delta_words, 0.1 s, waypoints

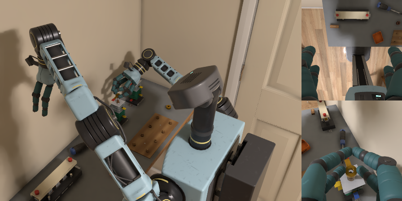R -119 1114 1390, -67 50 -54, -63 0 78, 0, tips 19 -6 130, 19 7 131, -19 16 131, -19 -19 131. L -276 788 942, 0 100 0, 51 0 86, 112, tips 19 66 131, 19 -66 131, -19 -66 131, -19 66 131. Base. Camera 1302, 2 64 77, 100 -3 0

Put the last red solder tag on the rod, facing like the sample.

R down 8 near 2 cw 1t500502499i500496498m500495498r500506498 L right 2 tipaway 0 B500500500
